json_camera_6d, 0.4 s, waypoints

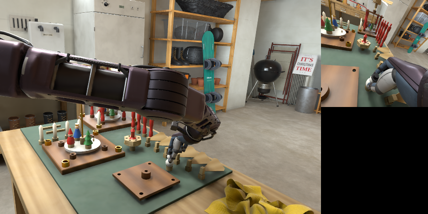R 31 166 788, -39 90 19, -16 -27 95, 5, tips 12 26 104, 13 51 106, 5 37 57, -8 34 51, -17 33 46. Base. Camera 422, 6 -96 -26
{"arm": {"position": [0.031, 0.166, 0.788], "rotation": [-0.907, -0.338, -0.252, -0.162, -0.273, 0.948], "gripper": 0.005, "thumb": [0.012, 0.026, 0.104], "index": [0.013, 0.051, 0.106], "middle": [0.005, 0.037, 0.057], "ring": [-0.008, 0.034, 0.051], "little": [-0.017, 0.033, 0.046]}, "base": [0.000, 0.000, 0.000]}

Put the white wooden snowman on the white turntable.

{"arm": {"position": [0.031, 0.164, 0.787], "rotation": [-0.907, -0.338, -0.252, -0.162, -0.272, 0.948], "gripper": 0.000, "thumb": [0.013, 0.034, 0.102], "index": [0.014, 0.043, 0.103], "middle": [0.005, 0.037, 0.054], "ring": [-0.008, 0.034, 0.049], "little": [-0.017, 0.034, 0.044]}, "base": [0.000, 0.000, 0.000]}
